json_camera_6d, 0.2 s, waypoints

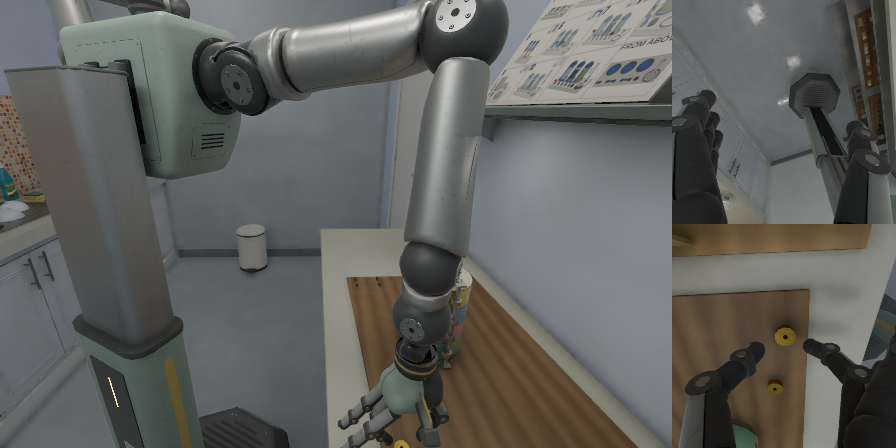R 112 342 494, -1 93 35, -99 2 -10, 39, tips 0 -29 145, 23 102 129, 0 27 147, -23 98 133. L -525 -429 1111, -2 94 35, 90 17 -40, 126, tips 0 76 145, 23 -74 147, 0 -74 147, -23 -74 147. Base. Camera 1367, 2 -94 -35
{"right": {"position": [0.112, 0.342, 0.494], "rotation": [0.102, 0.354, -0.930, -0.995, 0.024, -0.100], "gripper": 0.039, "thumb": [0.000, -0.029, 0.145], "index": [0.023, 0.102, 0.129], "middle": [0.000, 0.027, 0.147], "ring": [-0.023, 0.098, 0.133]}, "left": {"position": [-0.525, -0.429, 1.111], "rotation": [0.436, -0.304, 0.847, 0.899, 0.169, -0.403], "gripper": 0.126, "thumb": [0.000, 0.076, 0.145], "index": [0.023, -0.074, 0.147], "middle": [0.000, -0.074, 0.147], "ring": [-0.023, -0.074, 0.147]}, "base": [0.000, 0.000, 0.000]}

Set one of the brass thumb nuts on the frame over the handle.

{"right": {"position": [0.111, 0.350, 0.499], "rotation": [-0.009, 0.353, -0.936, -1.000, -0.016, 0.004], "gripper": 0.039, "thumb": [0.000, -0.029, 0.144], "index": [0.023, 0.102, 0.129], "middle": [0.000, 0.027, 0.146], "ring": [-0.023, 0.102, 0.129]}, "left": {"position": [-0.525, -0.429, 1.111], "rotation": [0.436, -0.305, 0.847, 0.900, 0.168, -0.403], "gripper": 0.126, "thumb": [0.000, 0.076, 0.145], "index": [0.023, -0.074, 0.147], "middle": [0.000, -0.074, 0.147], "ring": [-0.023, -0.074, 0.147]}, "base": [0.000, 0.000, 0.000]}
